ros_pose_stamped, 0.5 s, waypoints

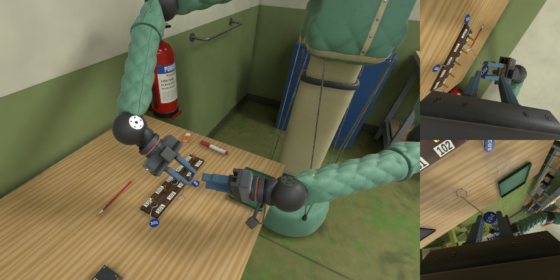R 801 -371 151, -14 72 -68, -92 16 35, 29. L 806 -305 163, 11 -98 -14, 33 -10 94, 39. Camera 1190 -146 640, -72 -30 -62, -40 92 2
right_pose: {position: {x: 0.8012, y: -0.3707, z: 0.1511}, orientation: {x: -0.540, y: 0.742, z: 0.360, w: 0.169}}
right_gripper: {position: 0.0286}
left_pose: {position: {x: 0.8059, y: -0.3047, z: 0.1627}, orientation: {x: 0.738, y: 0.161, z: -0.071, w: 0.652}}
left_gripper: {position: 0.0386}

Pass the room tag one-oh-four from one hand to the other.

right_pose: {position: {x: 0.8362, y: -0.3957, z: 0.1784}, orientation: {x: -0.423, y: 0.726, z: 0.508, w: 0.187}}
right_gripper: {position: 0.0247}
left_pose: {position: {x: 0.8468, y: -0.3349, z: 0.1723}, orientation: {x: 0.636, y: 0.261, z: -0.179, w: 0.703}}
